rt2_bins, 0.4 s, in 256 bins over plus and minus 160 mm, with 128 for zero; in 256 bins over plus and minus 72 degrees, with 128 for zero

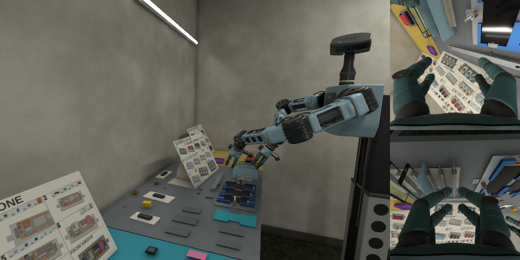R 455 -149 110, 56 3 -83, 0 100 4, 11, tips 19 -14 131, 19 14 131, -19 14 131, -19 -14 131. L 582 0 173, 28 -67 -69, 25 74 -62, 82, tips 18 49 131, 19 -49 131, -19 -49 131, -19 49 131. Base. Camera 430 1224 521, 30 -94 -15, -95 -31 2

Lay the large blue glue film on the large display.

0 130 127 102 127 127 127 229 128 128 128 128 128 128 128 128 128 128 128 128 128 129 128 128 128 128 67 128 128 128 128 128 128 128 128 128 128 128 128 128 128 128
